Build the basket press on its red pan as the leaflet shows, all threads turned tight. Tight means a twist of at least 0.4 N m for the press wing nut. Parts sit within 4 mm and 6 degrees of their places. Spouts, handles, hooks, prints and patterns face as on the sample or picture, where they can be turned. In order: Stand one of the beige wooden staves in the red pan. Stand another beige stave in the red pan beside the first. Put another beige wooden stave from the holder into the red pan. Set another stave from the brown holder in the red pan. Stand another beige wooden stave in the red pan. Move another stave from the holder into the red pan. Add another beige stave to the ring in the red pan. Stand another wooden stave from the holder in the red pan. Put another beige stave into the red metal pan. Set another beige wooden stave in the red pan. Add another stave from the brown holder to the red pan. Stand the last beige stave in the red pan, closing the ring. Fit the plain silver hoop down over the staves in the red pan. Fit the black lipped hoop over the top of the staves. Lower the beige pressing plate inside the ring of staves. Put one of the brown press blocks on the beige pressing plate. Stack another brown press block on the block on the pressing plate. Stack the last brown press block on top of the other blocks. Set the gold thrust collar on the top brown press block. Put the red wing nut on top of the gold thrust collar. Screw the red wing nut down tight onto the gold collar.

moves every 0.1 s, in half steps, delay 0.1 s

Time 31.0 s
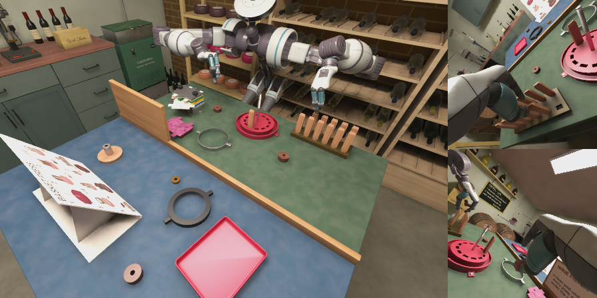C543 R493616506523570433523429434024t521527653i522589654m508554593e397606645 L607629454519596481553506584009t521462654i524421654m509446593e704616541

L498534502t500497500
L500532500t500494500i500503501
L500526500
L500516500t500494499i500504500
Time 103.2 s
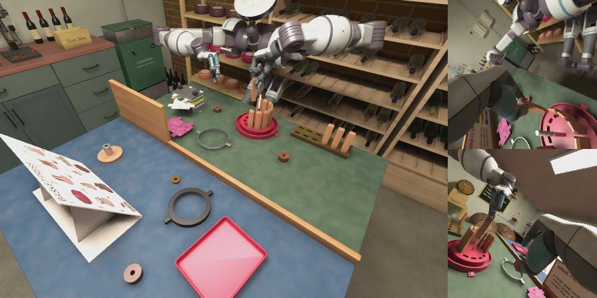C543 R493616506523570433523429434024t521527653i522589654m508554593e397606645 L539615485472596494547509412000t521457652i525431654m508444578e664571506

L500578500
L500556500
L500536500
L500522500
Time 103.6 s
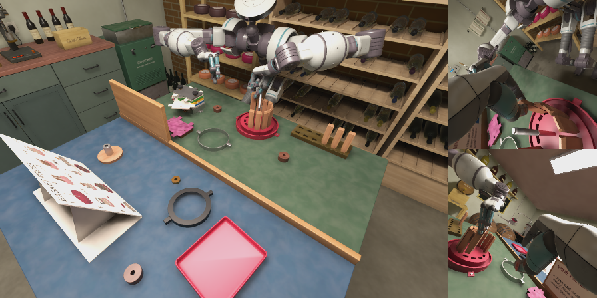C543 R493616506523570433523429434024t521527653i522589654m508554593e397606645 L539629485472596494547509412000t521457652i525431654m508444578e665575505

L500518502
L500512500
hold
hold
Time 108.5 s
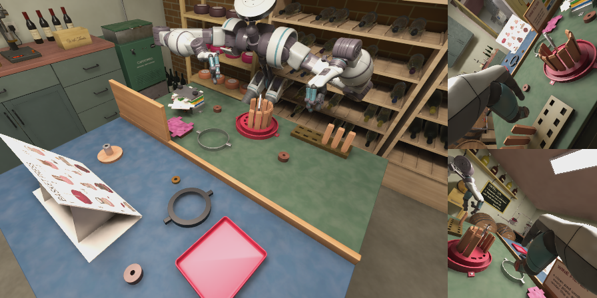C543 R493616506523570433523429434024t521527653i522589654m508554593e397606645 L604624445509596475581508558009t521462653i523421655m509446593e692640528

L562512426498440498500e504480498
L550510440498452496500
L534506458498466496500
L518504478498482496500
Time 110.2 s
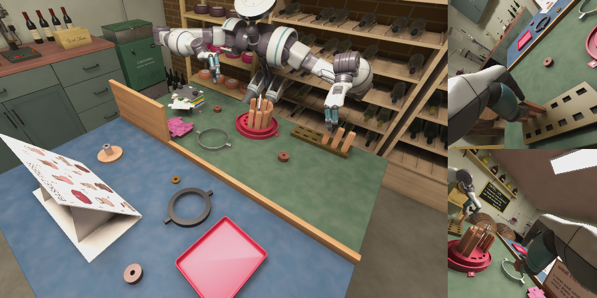C543 R493616506523570433523429434024t521527653i522589654m508554593e397606645 L616636432519596480554507584004t521459653i524424655m509446593e692642530

Lt500495500i501505500
Lt500495500i501505500
Lt500499500i500501500
L500496500t501493497i501507497m500500499
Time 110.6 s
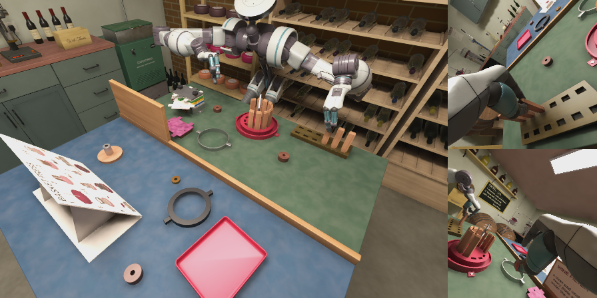C543 R493616506523570433523429434024t521527653i522589654m508554593e397606645 L616636432519596479554508584000t521456654i524427655m509446593e692642531

L500480502t501486495i502514495m500501496
L498456506500502500500t502482493i503518493
L488428518500510500500m500500496
L474414536500518500500t502483494m500500496
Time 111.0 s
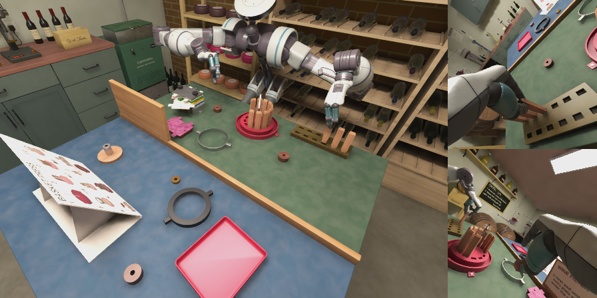C543 R493616506523570433523429434024t521527653i522589654m508554593e397606645 L615628434518596479556508582000t521454653i524428654m509446589e692638528

L458422562500532500500m500500496
L444440584502542500500m500500496
L436456596502550500500
L430464600502552500500m500500496
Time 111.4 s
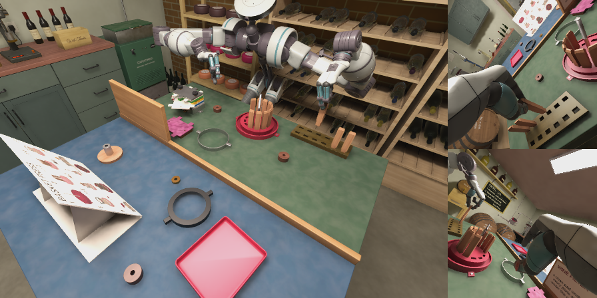C543 R493616506523570433523429434024t521527653i522589654m508554593e397606645 L604615449512596474576507564000t521454653i524429654m509446584e691635526

L426470598502554500500
L418470592502554502500m500500497
L410468580502556502500m500499498
L402466570502558502500
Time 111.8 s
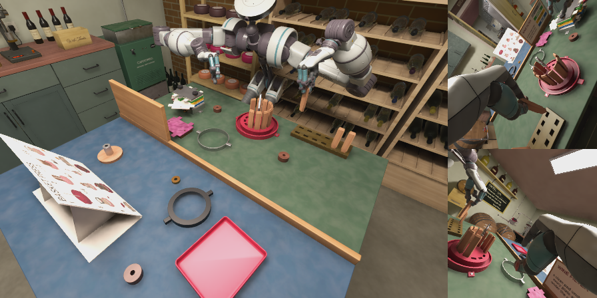C543 R493616506523570433523429434024t521527653i522589654m508554593e397606645 L587608468502596471595507531000t521454653i524429654m509446580e690629523

L394468556502558500500m500498498
L388468544502558502500
L384468530502556502500
L380470520502554502500e462348474
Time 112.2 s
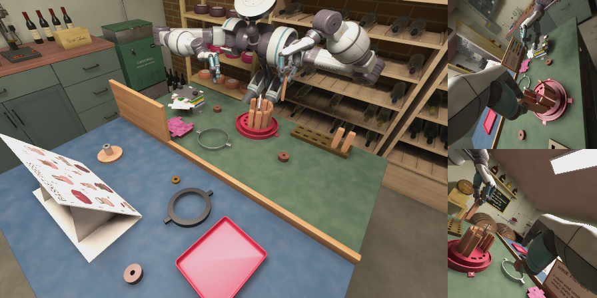C543 R493616506523570433523429434024t521527653i522589654m508554593e397606645 L564601478491596473599507491000t521454653i524429654m509444579e688604518

L378470514502554502500
L378476510502552502500
L390494506502546504500
L408518506502540504500
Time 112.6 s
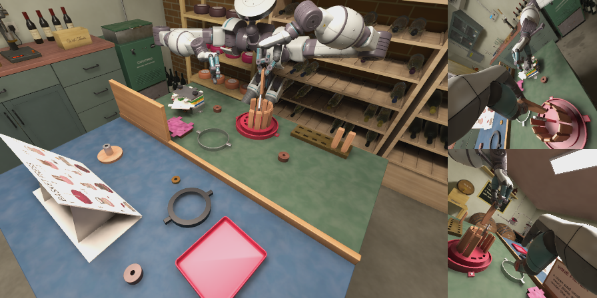C543 R493616506523570433523429434024t521527653i522589654m508554593e397606645 L540596481482596479590507457000t521454653i524429654m509444578e674575512

L444538502500526502500
L476540500
L496526498500502502500
hold
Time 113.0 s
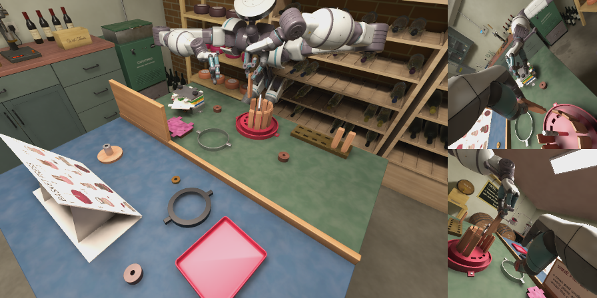C543 R493616506523570433523429434024t521527653i522589654m508554593e397606645 L532603481480596481584507447000t521454653i524429654m509444578e668571508

L500502500
hold
hold
hold
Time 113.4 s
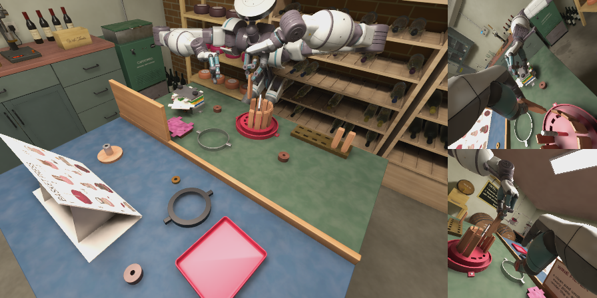C543 R493616506523570433523429434024t521527653i522589654m508554593e397606645 L532604481479596481584508447000t521454653i524429654m509444578e668572508

L500514496504498504500
L500532494506496508500
L502556494506496506500
L502572496
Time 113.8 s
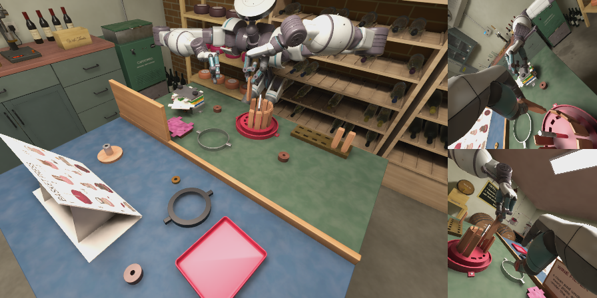C543 R493616506523570433523429434024t521527653i522589654m508554593e397606645 L532609480476596484585512449000t521454653i524429654m509444578e670576508

L500580498
L498578500
L500568502
L500552502
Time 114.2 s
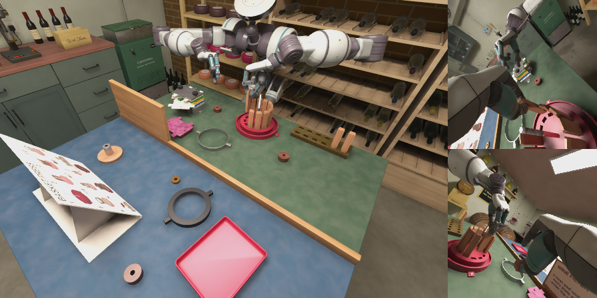C543 R493616506523570433523429434024t521527653i522589654m508554593e397606645 L532625480476596484585512449000t521454653i524429654m509444578e672582507

L500534500t503483494
L500522500
L500516500
L500516500
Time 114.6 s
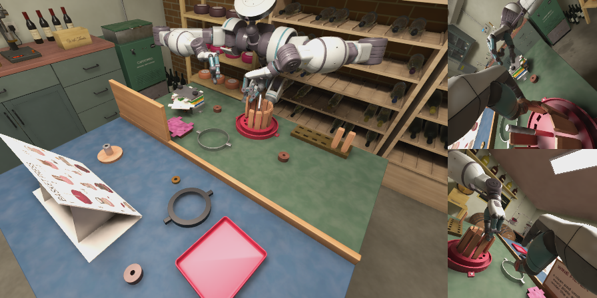C543 R493616506523570433523429434024t521527653i522589654m508554593e397606645 L532631480476596484585513449000t521454653i524429654m509444578e672584507

hold
hold
hold
Lt504479493i504521492
L500504500t505469487i506531486m500500501
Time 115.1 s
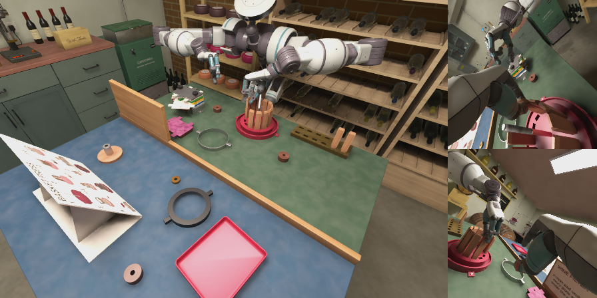C543 R493616506523570433523429434024t521527653i522589654m508554593e397606645 L532632480476596484585512449000t521454653i524429654m509444578e672584507

L500510500t505467486i506532485
L500514500t505467485i506533484
L500514500
L500512500
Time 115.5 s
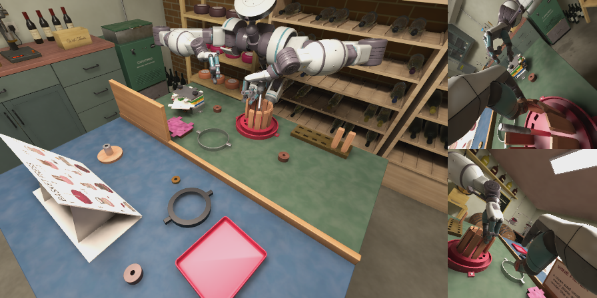C543 R493616506523570433523429434024t521527653i522589654m508554593e397606645 L532634480476596484585512449000t521453652i524429654m509444579e672584507

L500512500
L500512500
L500512500
L500510500
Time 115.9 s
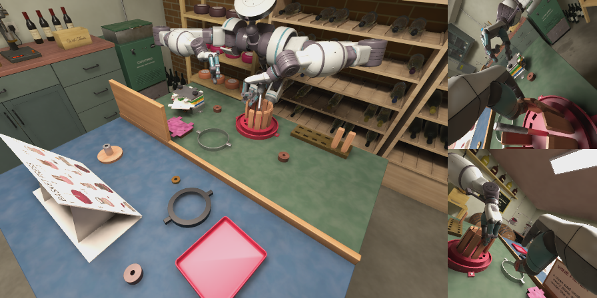C543 R493616506523570433523429434024t521527653i522589654m508554593e397606645 L532636480476596484585513449000t521453652i524429654m509444579e672585507

L500510500
L500512498
L500514498
L500502498
hold
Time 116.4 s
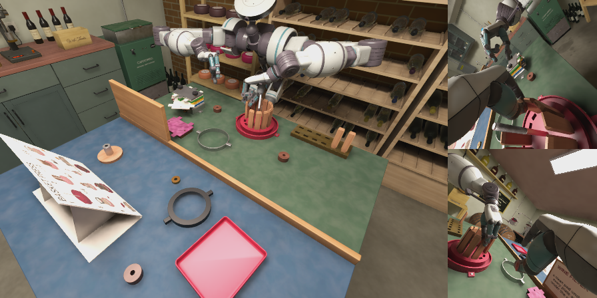C543 R493616506523570433523429434024t521527653i522589654m508554593e397606645 L532637480476596484585513449000t521453652i524429654m509444579e672585507

hold
L500502500
hold
hold
L500500500t505475490i505525489m500500499
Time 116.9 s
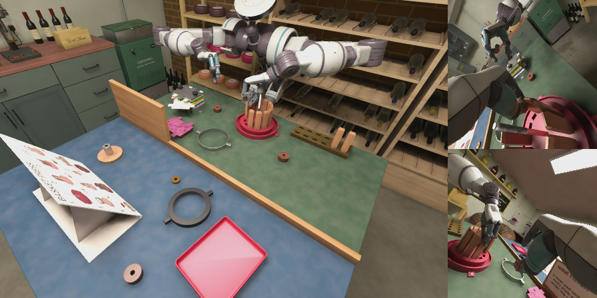C543 R493616506523570433523429434024t521527653i522589654m508554593e397606645 L532636480476596484585513449000t521453652i524428654m509444579e672585507

Lt502491497i502509497m500500499
Lt500501500i500499500m500500501
Lm500500501
Lt500501500
L500496498i500500499
L500480498t500502500i499498500
L500458500t501507500i499494500m500500502
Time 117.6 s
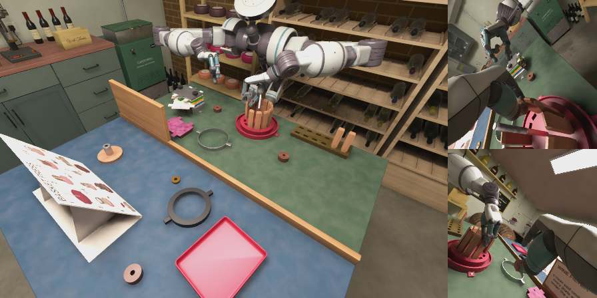C543 R493616506523570433523429434024t521527653i522589654m508554593e397606645 L532636480476596484585513449001t521456653i524426654m509444580e672585507

L500426502t501507500i499493500m500504505
L504404500500498500500t501505500i500496500m500501505
L518392488500490500500i500500501m500503506
L540396476500482500500i500502500m500502505
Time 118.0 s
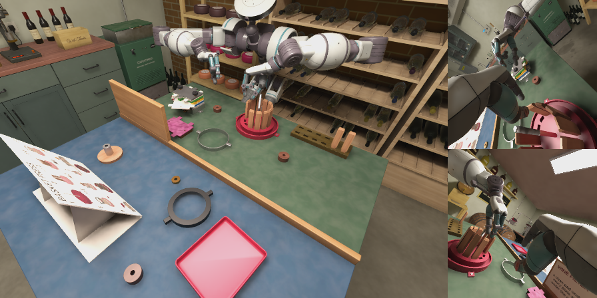C543 R493616506523570433523429434024t521527653i522589654m508554593e397606645 L533620480476596483586513450009t522462653i523420655m509446585e672580508

L568424460500468498500i500502500m500502505
L592456448500456498500m500500503
L604482440500450498500m500499502
L606494436500448498500m500499502
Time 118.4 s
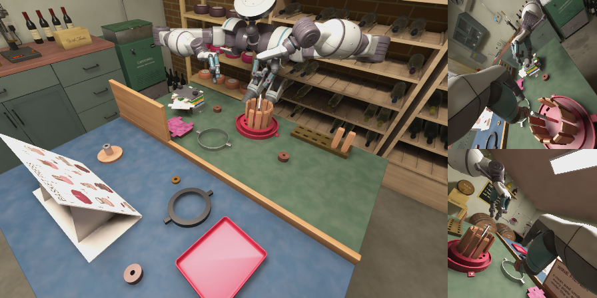C543 R493616506524570433523429434024t521527653i522589654m508554593e397606645 L545606473481596479594512468007t522462653i523422655m509448590e679585513

L604502436500446498500m500499502
L604506436498446498500m500499502
L606512436498446496500m500499501
L606520436500448496500
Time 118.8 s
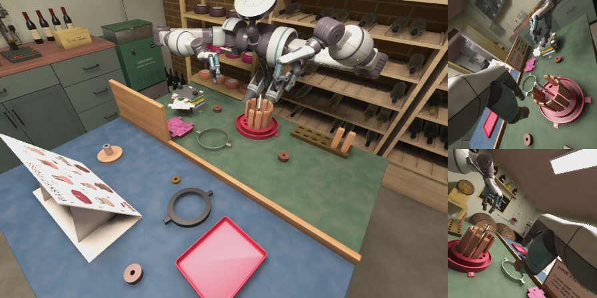C543 R493616506523570433523429434024t521527653i522589654m508554593e397606645 L567606459490596474599512504008t522462653i523422655m509447592e688606518

L604528436500448496500e514574520
L602534436500448496500e510566520
L600540438500448496500e508562520
L598544440500450496500
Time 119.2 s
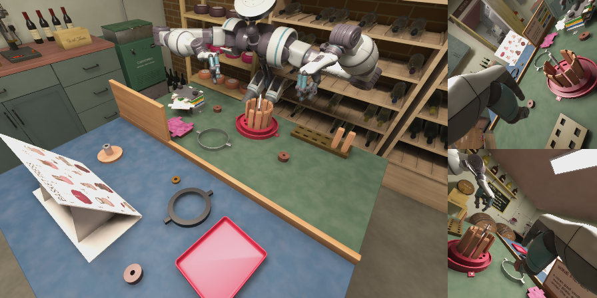C543 R493616506523570433523429434024t521527653i522589654m508554593e397605645 L592612444502596474589510544008t522462653i523422655m509446592e690626523

L598552440500450494500
L596550440498452496500
L590548444498456496500
L582542450500460496500
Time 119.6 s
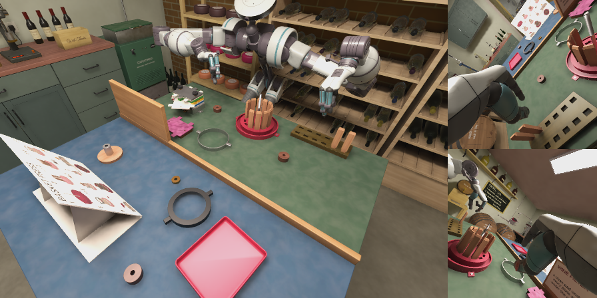C543 R493616506523570433523429434024t521527653i522589654m508554593e397606645 L612621432512597477569509572008t522462653i523422655m509446592e691636526

L562532462500468496500
L540522472498478496500
L520514486
hold
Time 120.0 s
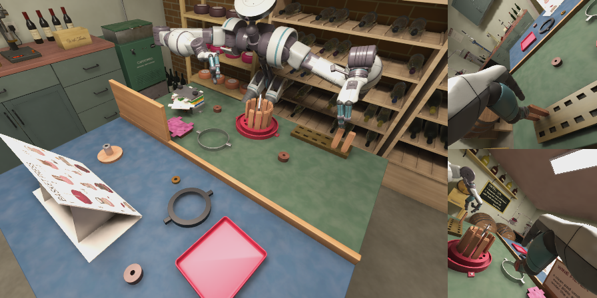C543 R493616506523570433523429434024t521527653i522589654m508554593e397606645 L624627425517596480554508584008t522462653i523422655m509446592e692638528

L500502500500500498500
hold
L500502500
L500518502
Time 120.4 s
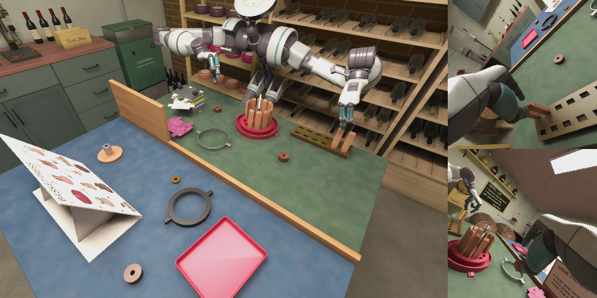C543 R493616506523570433523429434024t521527653i522589654m508554593e397606645 L624627425518596480554507584008t522462653i523422655m509446592e692638528

L498536502i500502500
L498546500500498498500t500497500i501505500
L498540500e504516512
L500524500500500500500i501505500e504510510
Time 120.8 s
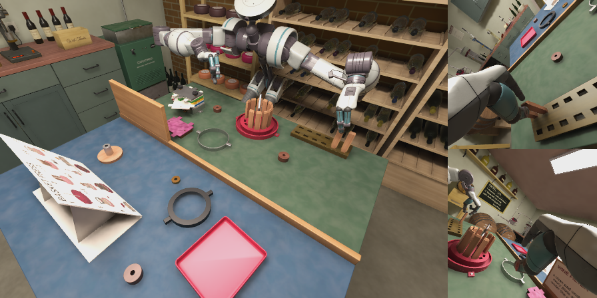C543 R493616506523570433523429434024t521527653i522589654m508554593e397606645 L624634425519596480553507585005t522461653i524425655m509446592e692642530

Lt499497500i500505500
Li500505500
L500500500t499497501i500505500
Lt501498500i501503499
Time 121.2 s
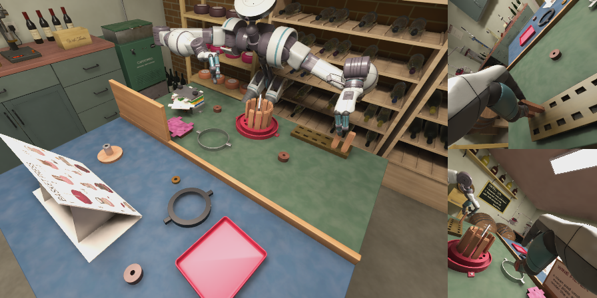C543 R493616506523570433523429434024t521527653i522589654m508554593e397606645 L624636425519596480553507584001t521459653i524430655m509446592e692643531

Lt502491497i502510496m500499498
L500498500t502484494i503516493m500501496
L496478500t502483494i503517493m500500496
L488456502500504500500t502482494i503517493m500500496
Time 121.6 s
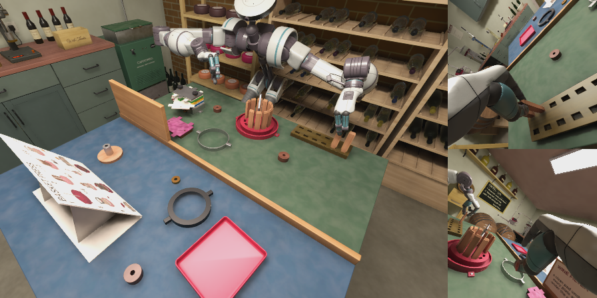C543 R493616506523570433523429434024t521527653i522589654m508554593e397606645 L624636425519596480553507584000t522457653i525432654m509446590e692642530

L458438504500512500500i503517494m500500496
L426436506500518500500m500500496
L398442506500526500500m500500496
L382454508500532500500
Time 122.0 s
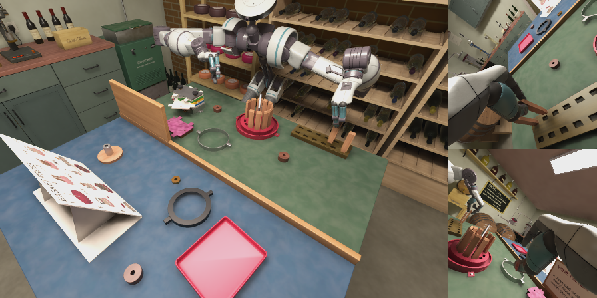C543 R493616506523570433523429434024t521527653i522589654m508554593e397606645 L613624426517596478561507579000t521457652i526432655m509446585e691628523

L376462510500534500500m500500496
L374464514500534502500
L374464522500534502500
L376462530500534502500t503483495m500499498
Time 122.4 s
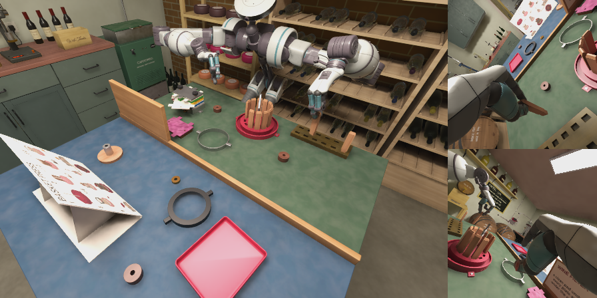C543 R493616506523570433523429434024t521527653i522589654m508554593e397606645 L588616428513596475578506563000t521457652i526432655m509446580e687604517

L382462542500536502500e468408480
L386462552500536504500e464424480
L392462564500536504500
L398462574500536502500
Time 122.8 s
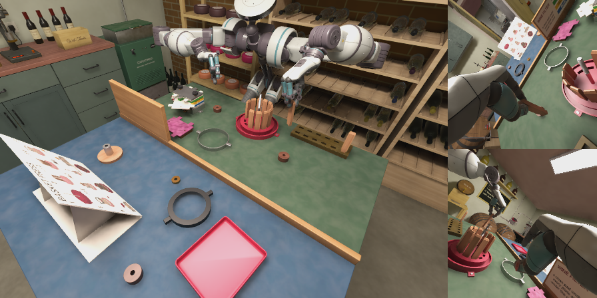C543 R493616506523570433523429434024t521527653i522589654m508554593e397606645 L563608437506596473591506542000t521457653i526431655m509445579e679585513

L404462586502536502500
L410462592502536502500
L414464596502534502500
L418468596502534502500
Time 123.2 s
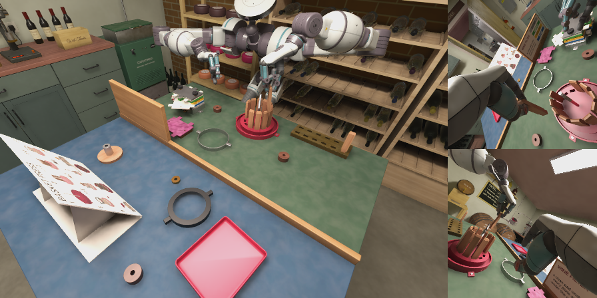C543 R493616506523570433523429434024t521527653i522589654m508554593e397606645 L544600455499596472598506518000t521457653i526431655m509445579e672573511

L424488590502532502500
L434510576502528502500t504483495m500499500
L460532546502518502500e486504488
L484540520
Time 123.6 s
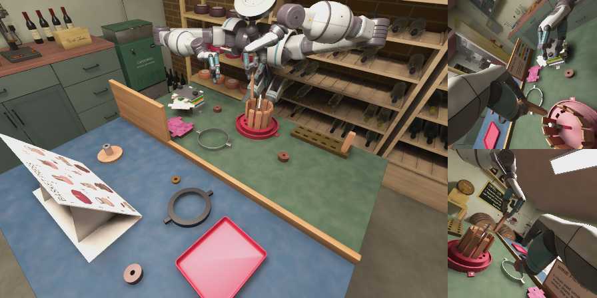C543 R493616506523570433523429434024t521527653i522589654m508554593e397606645 L529599472493596473600506498000t522457653i526431655m509445579e667567509

L498530504
hold
hold
hold
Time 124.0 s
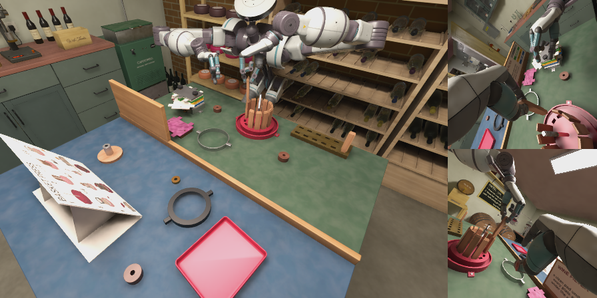C543 R493616506523570433523429434024t521527653i522589654m508554593e397606645 L528604473492596474600507497000t522457653i526431655m509444579e667569509

hold
hold
hold
hold
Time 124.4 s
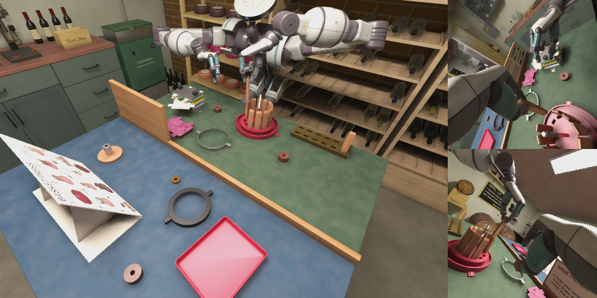C543 R493616506523570433523429434024t521527653i522589654m508554593e397606645 L528604473492596474600507497000t522457653i526431655m509444579e667569509

L502504500500492506500t505483494
L504514498500486512500
L506542498500486512500
L504570498
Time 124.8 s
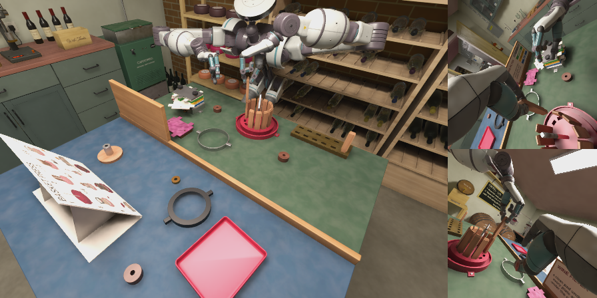C543 R493616506523570433523429434024t521527653i522589654m508554593e397606645 L528605473489596474599512503000t523457653i526431655m509444579e670573510

L500586498500498502500
L498586498
L500576500
L502560502
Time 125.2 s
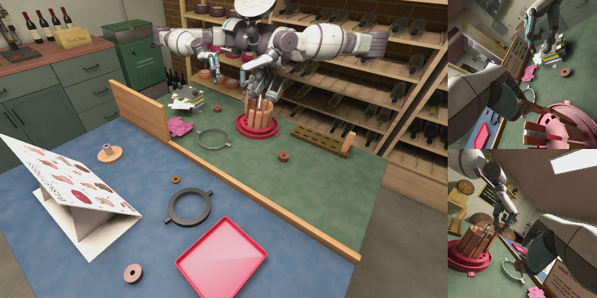C543 R493616506523570433523429434024t521527653i522589654m508554593e397606645 L528622473488596474599514505000t523457653i526431655m509444579e672579509

L502542502
L500526500
L498518500
L500516500
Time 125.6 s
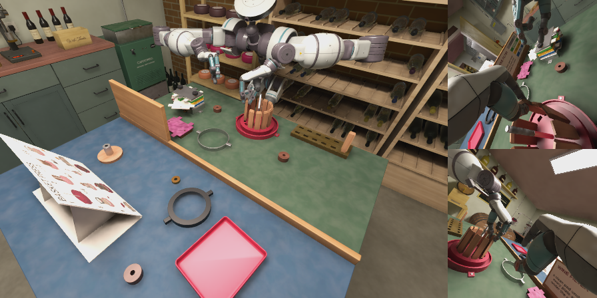C543 R493616506523570433523429434024t521527653i522589654m508554593e397606645 L529630473488596473599514505000t523457653i526431655m509444579e673581508

hold
hold
hold
hold
